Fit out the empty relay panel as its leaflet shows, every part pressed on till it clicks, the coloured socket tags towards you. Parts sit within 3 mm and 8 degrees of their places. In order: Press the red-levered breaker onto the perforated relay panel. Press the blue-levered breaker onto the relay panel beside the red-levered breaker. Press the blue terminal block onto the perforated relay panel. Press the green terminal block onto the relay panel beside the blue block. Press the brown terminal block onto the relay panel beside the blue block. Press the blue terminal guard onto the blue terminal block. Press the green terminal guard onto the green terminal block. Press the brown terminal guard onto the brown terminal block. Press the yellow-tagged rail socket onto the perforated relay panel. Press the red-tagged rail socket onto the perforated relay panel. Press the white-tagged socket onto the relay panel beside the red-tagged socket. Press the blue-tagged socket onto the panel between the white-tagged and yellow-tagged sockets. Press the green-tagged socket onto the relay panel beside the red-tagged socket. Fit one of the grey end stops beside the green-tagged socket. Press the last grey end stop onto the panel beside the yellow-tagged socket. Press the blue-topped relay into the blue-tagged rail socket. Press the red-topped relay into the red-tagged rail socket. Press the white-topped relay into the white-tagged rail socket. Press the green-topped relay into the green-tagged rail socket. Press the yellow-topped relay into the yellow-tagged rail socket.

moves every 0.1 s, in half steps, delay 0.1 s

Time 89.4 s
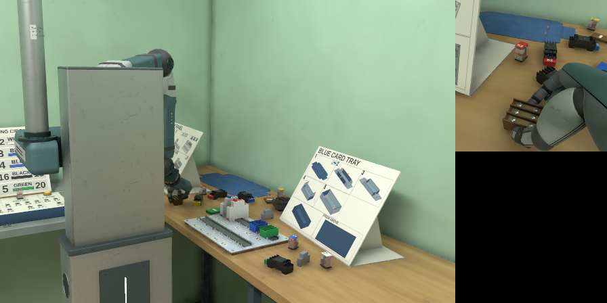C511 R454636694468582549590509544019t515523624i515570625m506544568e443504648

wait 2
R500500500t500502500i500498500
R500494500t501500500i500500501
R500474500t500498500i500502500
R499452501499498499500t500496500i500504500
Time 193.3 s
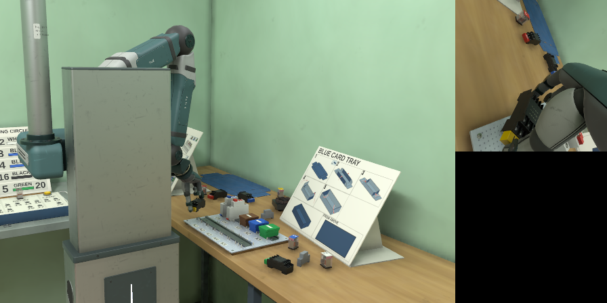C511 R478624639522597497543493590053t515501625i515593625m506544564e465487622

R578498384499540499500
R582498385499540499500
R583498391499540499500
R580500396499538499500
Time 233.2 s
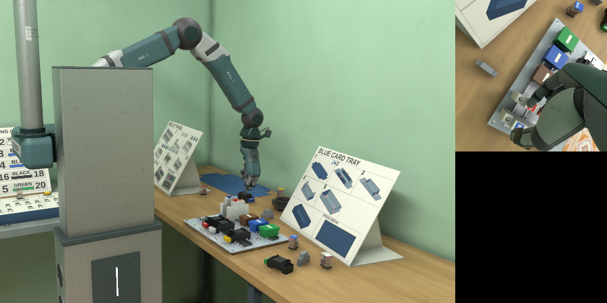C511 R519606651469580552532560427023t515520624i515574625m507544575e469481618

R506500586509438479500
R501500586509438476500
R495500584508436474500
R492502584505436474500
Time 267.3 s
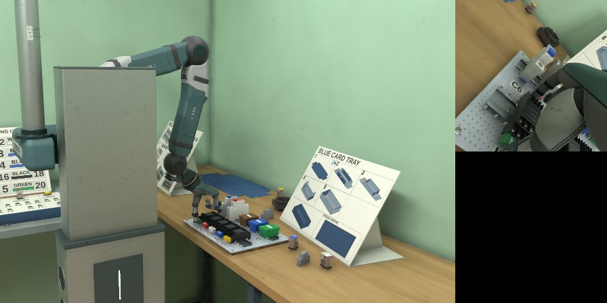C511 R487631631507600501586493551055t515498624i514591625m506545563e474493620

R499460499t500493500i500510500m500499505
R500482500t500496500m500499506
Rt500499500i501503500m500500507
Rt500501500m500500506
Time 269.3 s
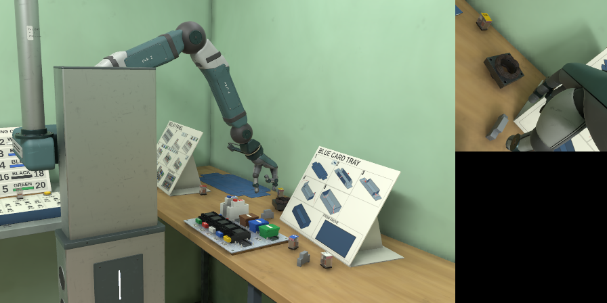C511 R538614652500600497588501547039t515510625i515584626m506544574e473486616

R503526500
hold
hold
hold
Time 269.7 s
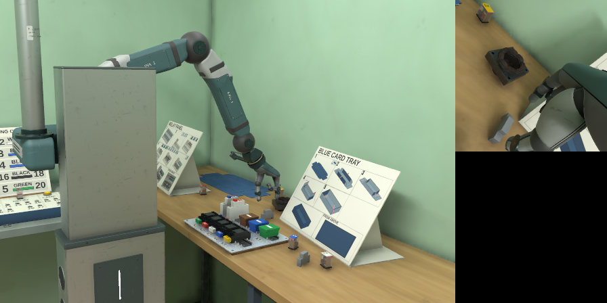C511 R540620652501600497588500547040t515509625i515584626m506544575e475491617

R500526500
R499550499500502500500
R499556499
R501550499
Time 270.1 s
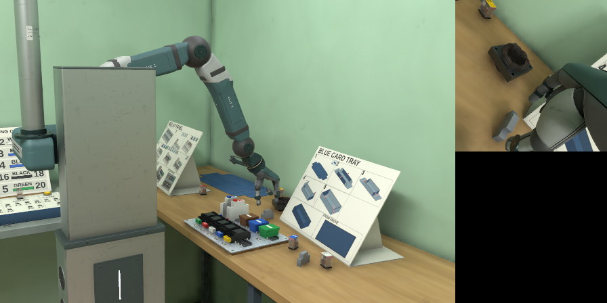C511 R540625652501600498588500547040t515509625i515584626m506544575e476496618

R499540499
R500530500
R500516500
R500504500
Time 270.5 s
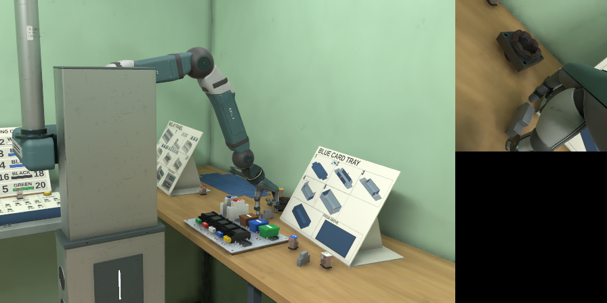C511 R540634652501600498588500547040t515509625i515584626m506544575e478504618

hold
hold
Rt500505500i500496500
Ri500491500
hold
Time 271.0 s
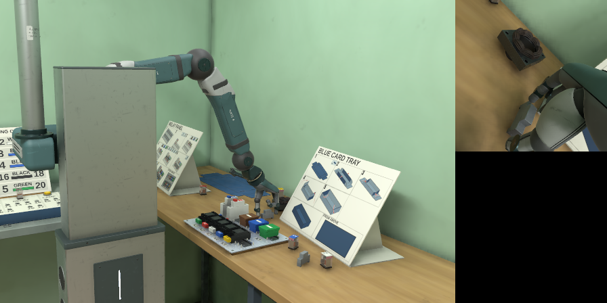C511 R540635652501600498588500547039t515510625i515584626m506544575e479504618

Rt500504500
hold
Rt500503500
Rt500501499i500495499m500500499
Rm500500498
R500500500501502501500t500502500i500495499m500500497
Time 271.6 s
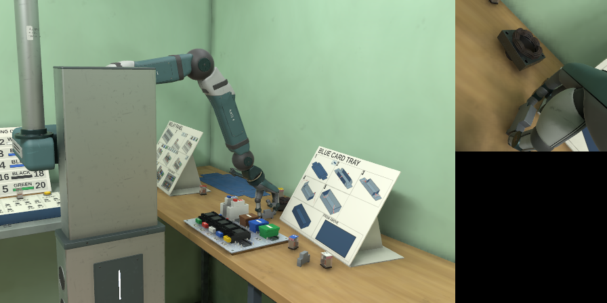C511 R540635652501600498588500547030t515515625i515576626m506544574e479504618

R500502500504508501500m500500497
R501504499509512503500i500497500
R500504497510514504500
R500502497509514505500
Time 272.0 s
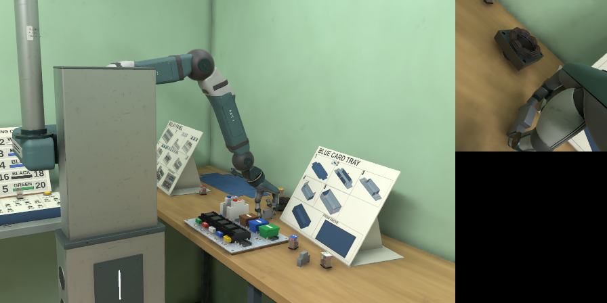C511 R540635652500600501591500542030t515514625i515574625m506544571e479505618

R500504500503506503500
R500504500499496499500
hold
R500500500
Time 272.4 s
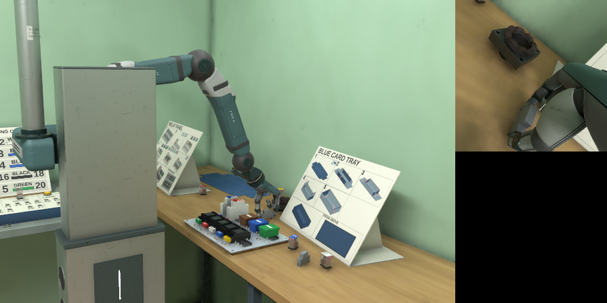C511 R540636652498600504593500538030t515514625i515574626m506544571e479505618

hold
hold
R500498500t501508499i501493499
R500492500t501516498i502486497m500500498
R500472500t502523495i503479494m500500497
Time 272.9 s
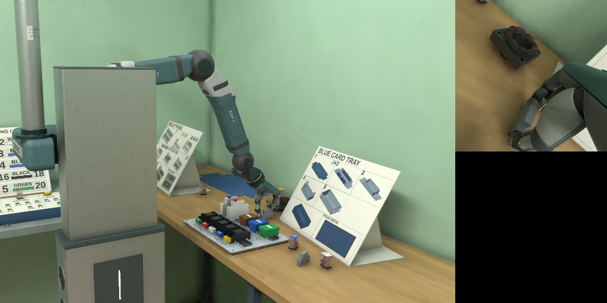C511 R540635652499600504592500539028t515515624i515573625m506544571e479505618

R497444500m500500497
R489412500t501523495i502478494m500500497
R474390498500498500500m500500497
R442396494499496501500m500500497
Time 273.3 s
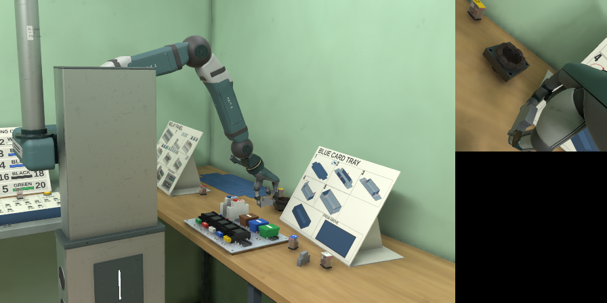C511 R538621652499600504592499539027t515516624i515573625m506544567e476494617

R409416491499494501500
R385452487499492501500t502523496m500501498
R371484482499490501500
R364500475499490501500
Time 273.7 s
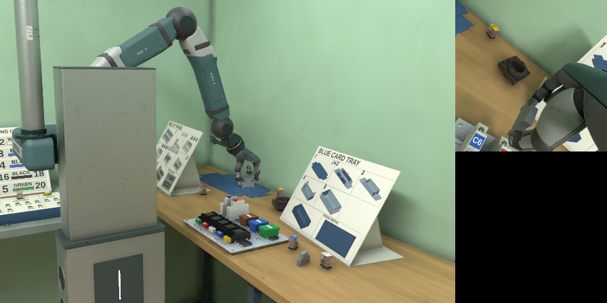C511 R518606649499600504590499544028t515516624i514573625m506544564e465474615

R365508470499490501500
R376530470500492503500
R396554473500494503500
R432574482500494500500
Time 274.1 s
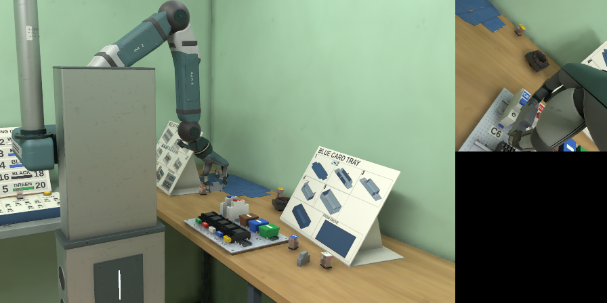C511 R491610643499600504587499549028t515516624i514573625m506545563e460469617

R464580491500496500500
R486570497
R494552500
R497528500
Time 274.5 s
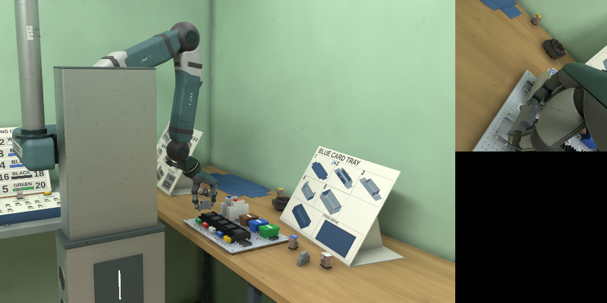C511 R484626641498600504586500551028t515516624i514573625m506545563e467484624

hold
hold
hold
R500506500499498499500
R500510500499496499500
